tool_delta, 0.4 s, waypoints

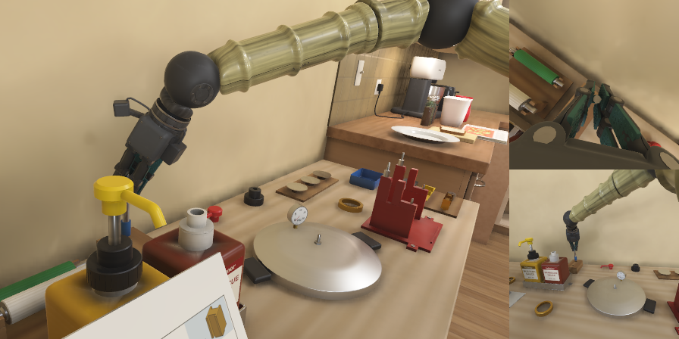R -203 254 596, -49 86 13, 25 0 97, 10. Camera 418, 4 32 95, 99 -11 0

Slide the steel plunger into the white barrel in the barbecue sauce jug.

R467473368507500488490
